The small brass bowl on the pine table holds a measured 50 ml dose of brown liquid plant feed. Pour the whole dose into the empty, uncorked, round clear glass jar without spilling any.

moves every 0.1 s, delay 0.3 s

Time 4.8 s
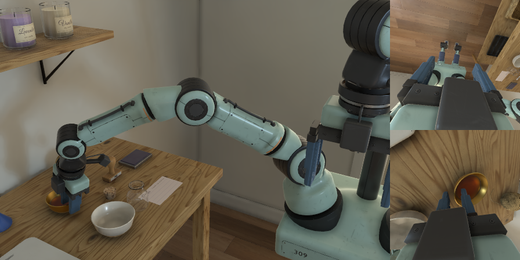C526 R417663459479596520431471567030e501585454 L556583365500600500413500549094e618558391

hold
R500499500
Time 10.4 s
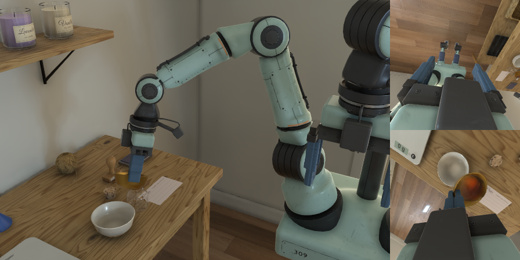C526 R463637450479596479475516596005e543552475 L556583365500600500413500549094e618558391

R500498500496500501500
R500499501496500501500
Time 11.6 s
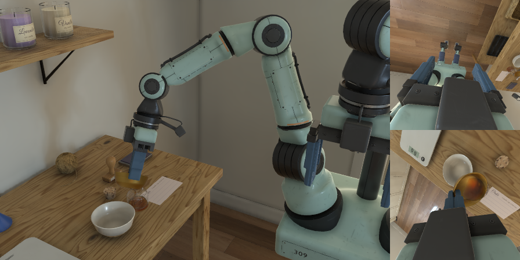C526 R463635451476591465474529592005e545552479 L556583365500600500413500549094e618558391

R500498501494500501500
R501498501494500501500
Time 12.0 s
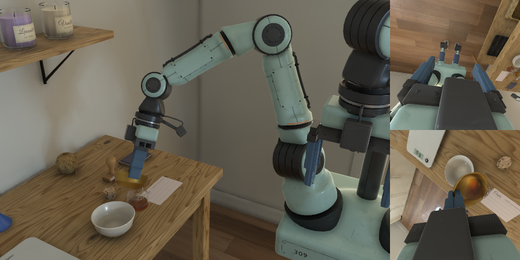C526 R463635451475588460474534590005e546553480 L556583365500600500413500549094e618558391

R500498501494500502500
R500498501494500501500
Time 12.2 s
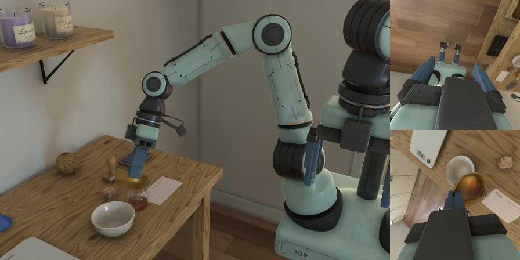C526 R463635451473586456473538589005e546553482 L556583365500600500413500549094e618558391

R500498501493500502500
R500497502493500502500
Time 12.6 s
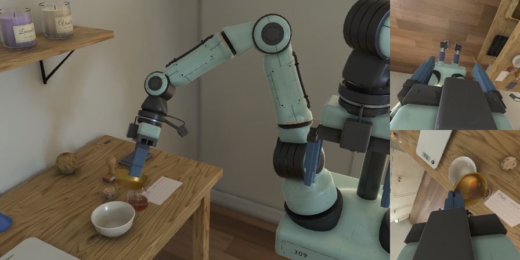C526 R463634452472581449472544586005e547553484 L556583365500600500413500549094e618558391

R501498502492500502500
R501498502491500502500
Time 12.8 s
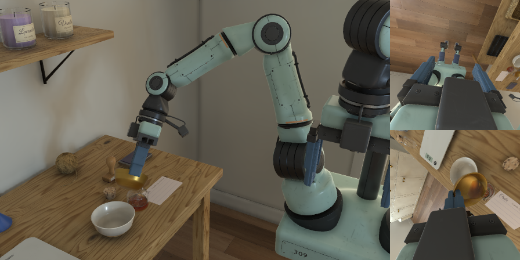C526 R463633452471579447472546584005e547554486 L556583365500600500413500549094e618558391

R501498503491500502500e500504511
R501497504490500503500
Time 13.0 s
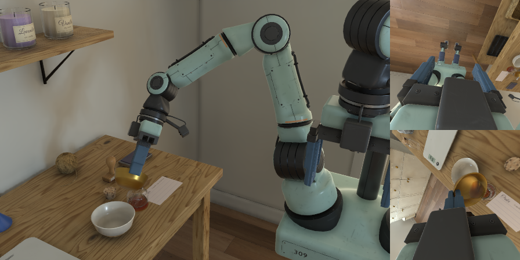C526 R463633452470576442471551581005e548554488 L556583365500600500413500549094e618558391

R501497505489500503500
R501497506487500503500
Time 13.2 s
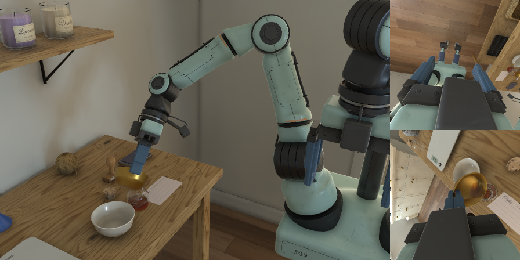C526 R463633453469573439471554579005e548555490 L556583365500600500413500549094e618558391

R502497507486500503500
R502496509483500504500
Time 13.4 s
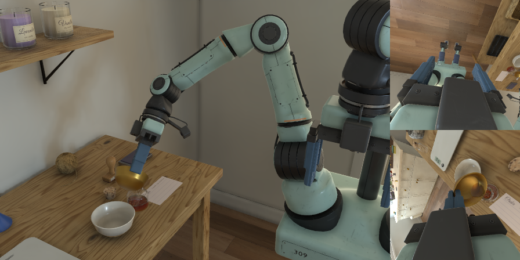C526 R463632453468568434470558575005e548556493 L556583365500600500413500549094e618558391

R503495511481500505500
R503494513479500506500
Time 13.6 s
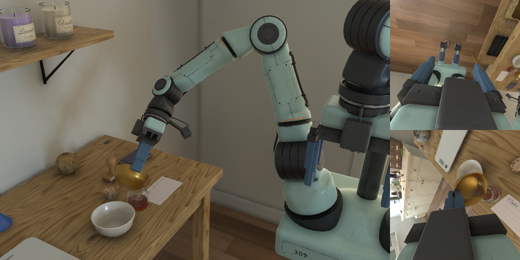C526 R464632454467562429469564570005e548558497 L556583365500600500413500549094e618558391

R504495513479500506500
R503496512482500505500
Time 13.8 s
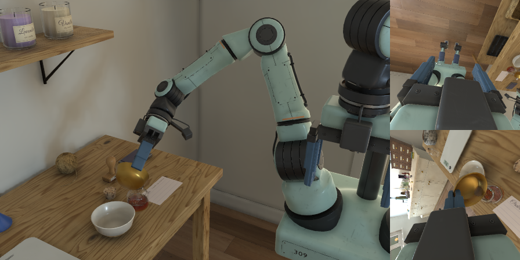C526 R464631456465553423467570563005e549561504 L556583365500600500413500549094e618558391

R503498509485500503500
R502499507489500502500
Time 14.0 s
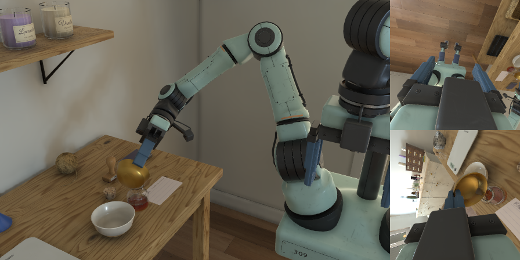C526 R465630459463539415463578551005e550567512 L556583365500600500413500549094e618558391

R501499505492500502500
hold
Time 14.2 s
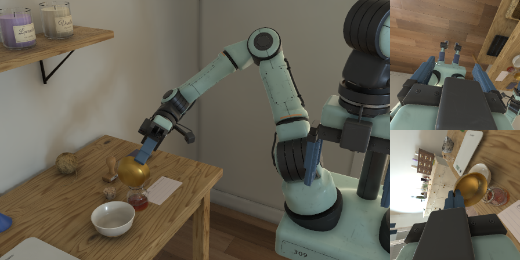C526 R465630460463531412462581545005e551572518 L556583365500600500413500549094e618558391

hold
hold
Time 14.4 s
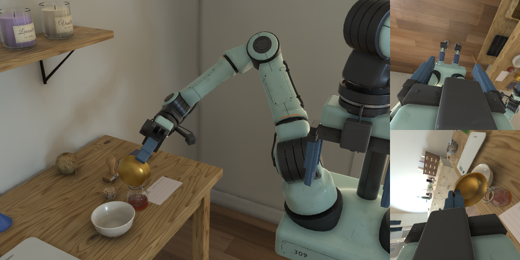C526 R466630461462527411461582541005e551575521 L556583365500600500413500549094e618558391

hold
hold
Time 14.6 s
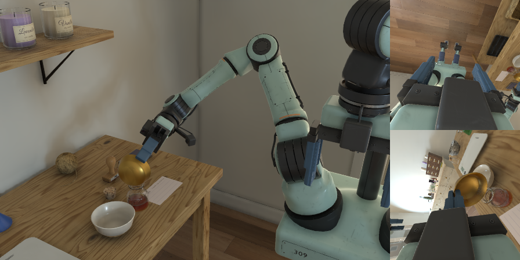C526 R465629461462526411461583540005e551576522 L556583365500600500413500549094e618558391

hold
hold
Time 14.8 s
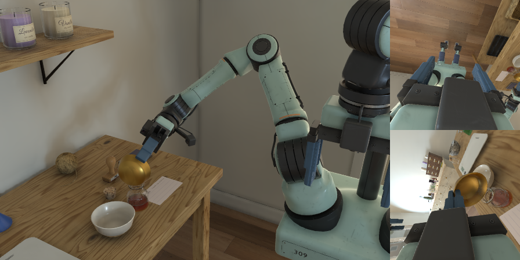C526 R465629461462526411461583540005e551576522 L556583365500600500413500549094e618558391

R500500498502499500500
R500500497506499500500
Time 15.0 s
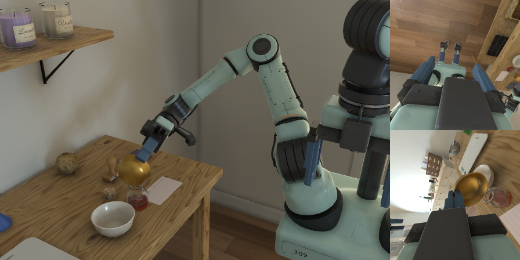C526 R465629461462526411461583540005e551575522 L556583365500600500413500549094e618558391

R500499493511497500500e496479477
R499499490516496500500
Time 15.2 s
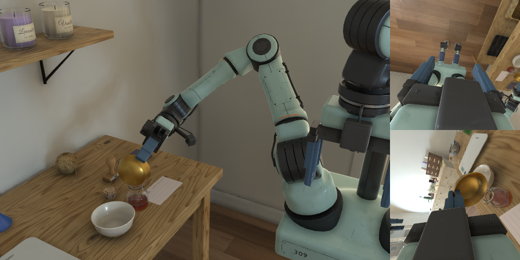C526 R466629461462526411461583541005e551575522 L556583365500600500413500549094e618558391

R497499488520494501500
R494501488522494501500
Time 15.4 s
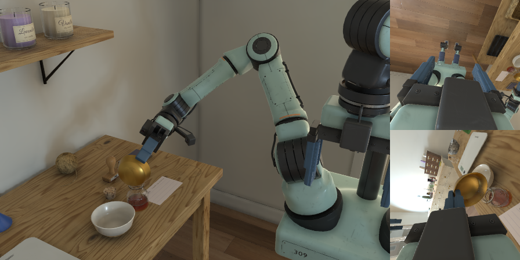C526 R465629461463531412460580545005e551573519 L556583365500600500413500549094e618558391

R489502489523494501500
R485503490523494500500
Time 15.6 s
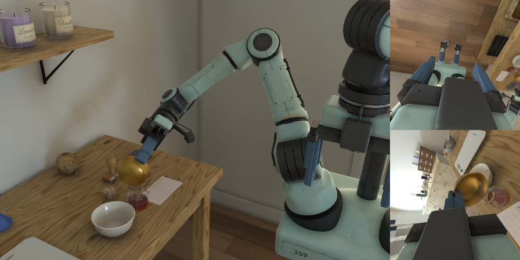C526 R465629458467543416458573554005e549567512 L556583365500600500413500549094e618558391

R481503492523494500500
R477504494523494500500
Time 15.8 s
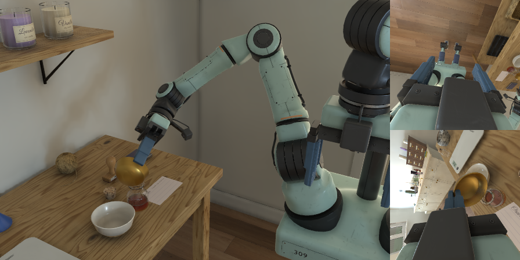C526 R464630457469551420456567560005e547563505 L556583365500600500413500549094e618558391

R473506495523495501500
R471508496522495501500
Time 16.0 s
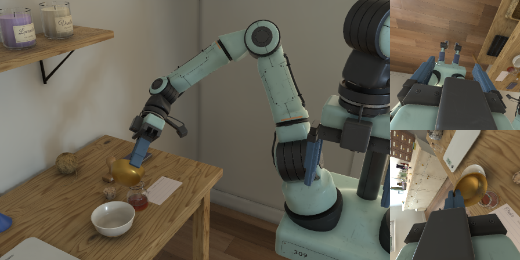C526 R461630455472562427454558567005e544559497 L556583365500600500413500549094e618558391

R472509498519495501500
R475508499516496501500e475502462
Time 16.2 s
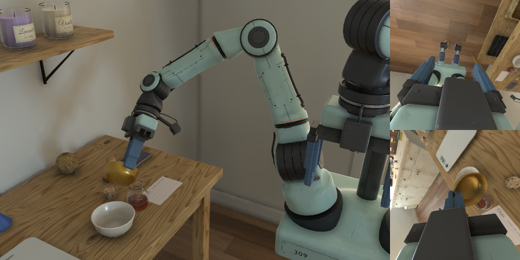C526 R457631454474572435452549573005e540558489 L556583365500600500413500549094e618558391

R478506500514496501500e480505481
R477506501515496501500e482509503
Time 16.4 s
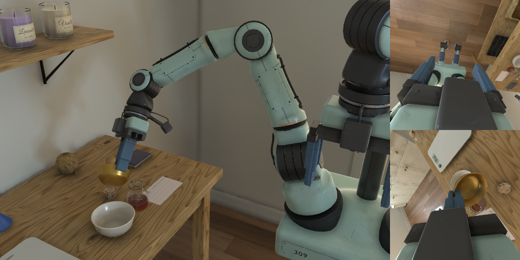C526 R452633454476579444449539577005e535557481 L556583365500600500413500549094e618558391

R474509502517496501500e479516516
R469512502519496501500e473521517
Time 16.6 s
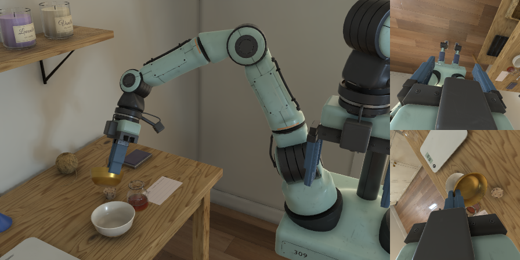C526 R448634454477583450447532578005e531558476 L556583365500600500413500549094e618558391

R466515502520495501500e467525510
R465517502522495501500
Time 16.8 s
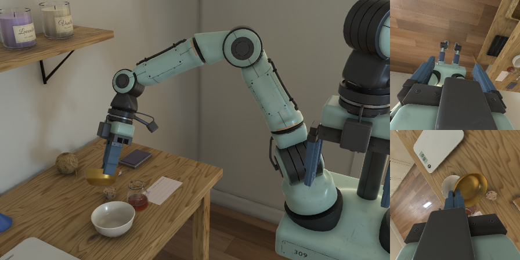C526 R444635454478588457445525580005e528560479 L556583365500600500413500549094e618558391

R467520502523494501500
R469521503524494501500
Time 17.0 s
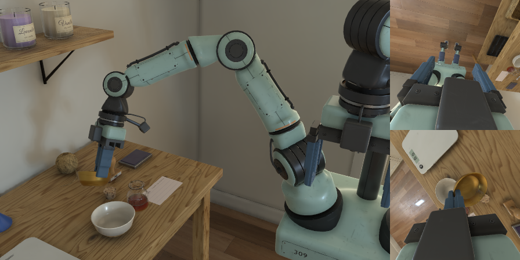C526 R437638455479593470442513580005e523564481 L556583365500600500413500549094e618558391

R472522504523494501500
R474524505523494501500e468532490
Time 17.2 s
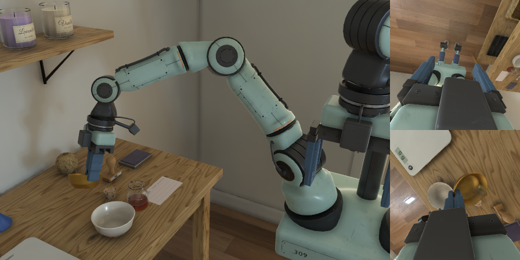C526 R432641455480596479440505580005e516569481 L556583365500600500413500549094e618558391

R475528506523494501500e468537491
R476532507522494501500e469540492
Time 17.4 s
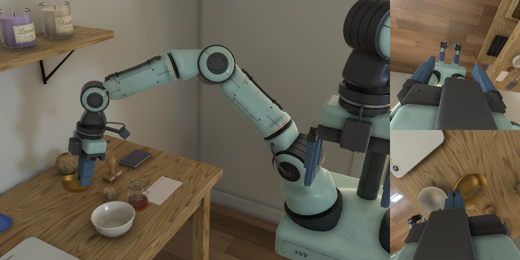C526 R427644456480598492437494578005e510574479 L556583365500600500413500549094e618558391

R481534506518495501500e473537494
R487532504512497500500e481530497
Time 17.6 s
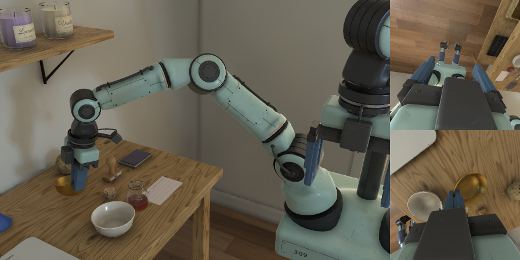C526 R423649457480598504435483574005e505580478 L556583365500600500413500549094e618558391

R494525502e488520501
R498519501503499500500e493513502
